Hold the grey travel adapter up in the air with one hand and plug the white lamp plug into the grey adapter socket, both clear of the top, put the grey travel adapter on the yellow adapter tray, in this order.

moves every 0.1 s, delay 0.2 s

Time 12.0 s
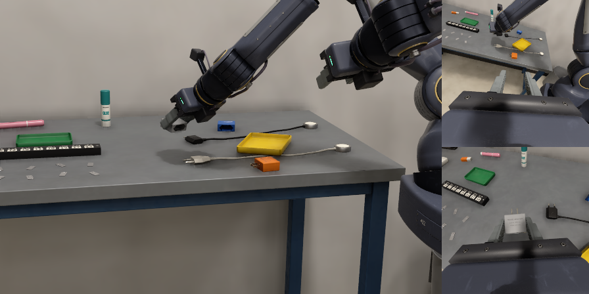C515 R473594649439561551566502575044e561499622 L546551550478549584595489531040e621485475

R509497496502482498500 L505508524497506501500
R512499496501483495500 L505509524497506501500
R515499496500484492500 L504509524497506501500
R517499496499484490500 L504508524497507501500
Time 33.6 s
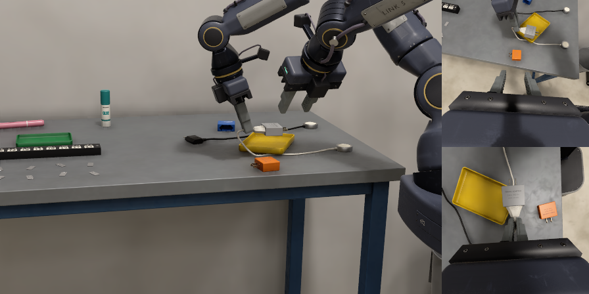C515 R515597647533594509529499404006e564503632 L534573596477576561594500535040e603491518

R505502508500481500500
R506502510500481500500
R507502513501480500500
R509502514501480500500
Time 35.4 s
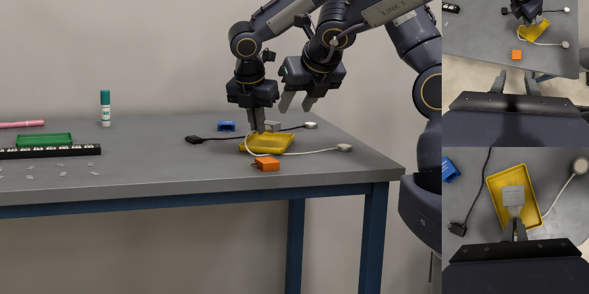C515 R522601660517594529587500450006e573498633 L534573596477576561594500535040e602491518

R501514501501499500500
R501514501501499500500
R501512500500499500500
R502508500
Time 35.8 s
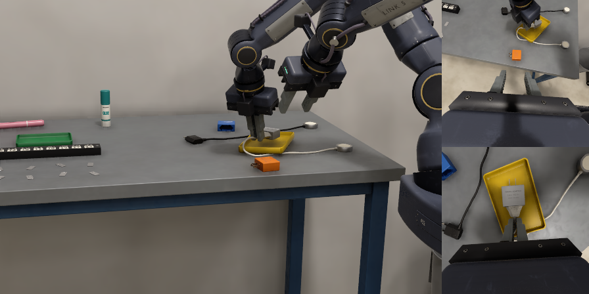C515 R522606661517594530587500452006e571500634 L534573596477576561594500535040e602491518

R501504500
hold
hold
R501500499500500500520
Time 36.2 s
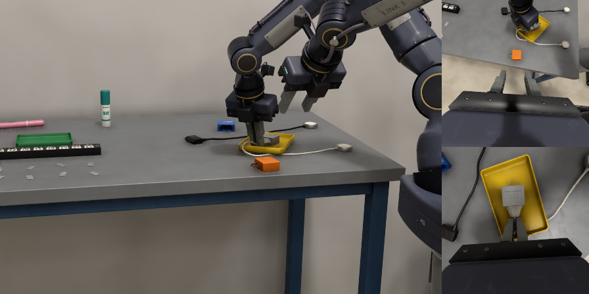C515 R522609661517594530588499452006e569501635 L534573596477576561594500535040e603491518

hold
hold
hold
hold
hold
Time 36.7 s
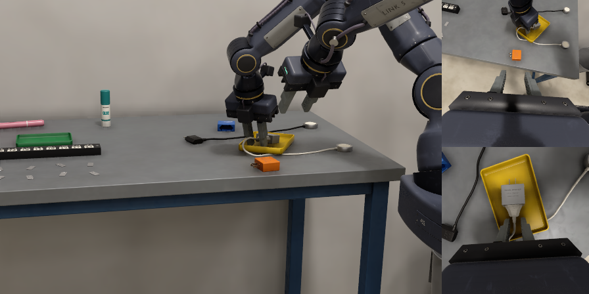C515 R522610661517594530588499452026e569502635 L534573596477576561594500535040e602491518

R501497500
R501492499
R500485497500500501540
R498473493500499501540e511491497
R497462491500500500540e514489495
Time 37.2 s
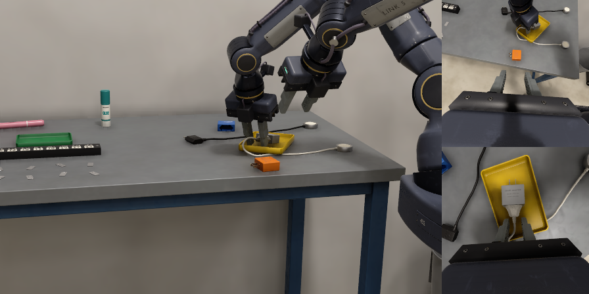C515 R522609661518594530588499452026e570501635 L534573596477576561594500535040e602491518

R495453490500500500540
R495449488500500500540
R495450489500500500529
R496457491
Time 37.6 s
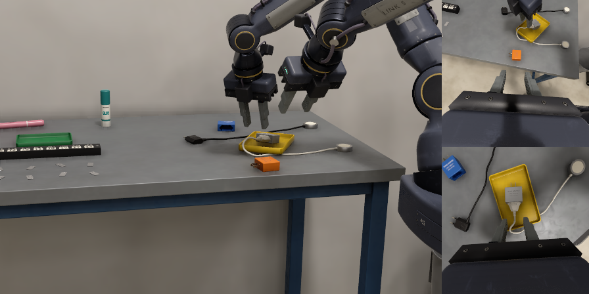C515 R519592657517594530588500453048e577495631 L534573596477576561594500535040e602491518

R497467493
R499479495
R501490497
R501496499
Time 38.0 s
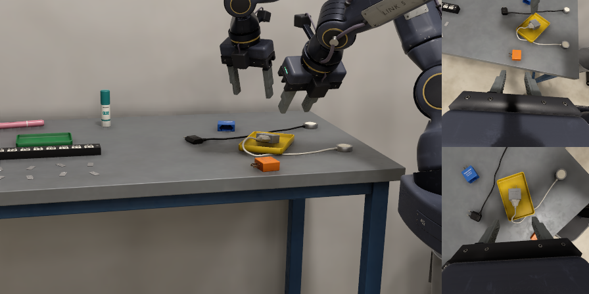C515 R517576654517594530588500453070e581492629 L534573596477576561594500535040e602491518

hold
hold
hold
hold
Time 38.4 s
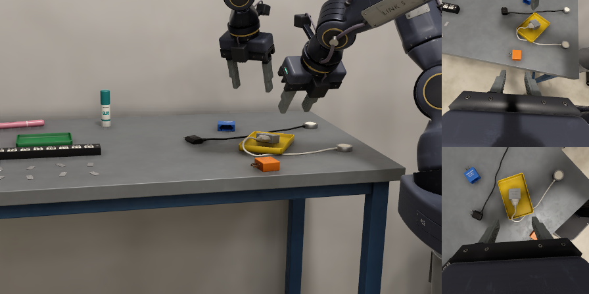C515 R517574653517594530588499452070e581492628 L534573596477576561594500535040e602491518

hold
hold
hold
hold
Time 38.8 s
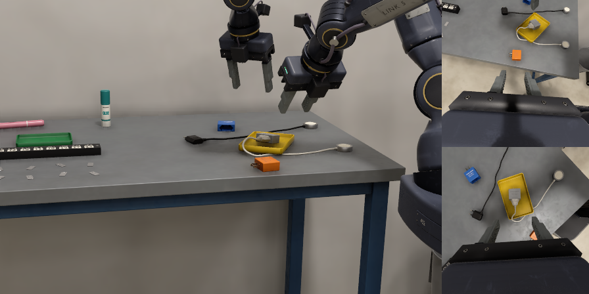C515 R517574653517594530588499452070e581492628 L534573596477576561594500535040e602491518

hold
hold
hold
hold
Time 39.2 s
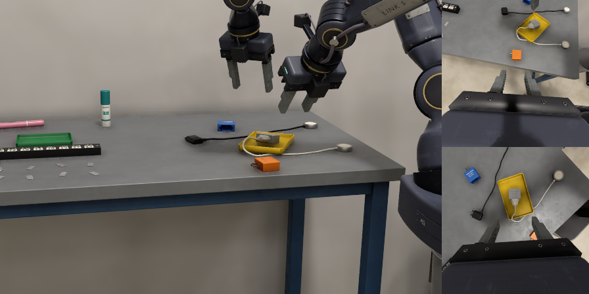C515 R517574653517594530588499452070e581492628 L534573596477576561594500535040e602491518

done
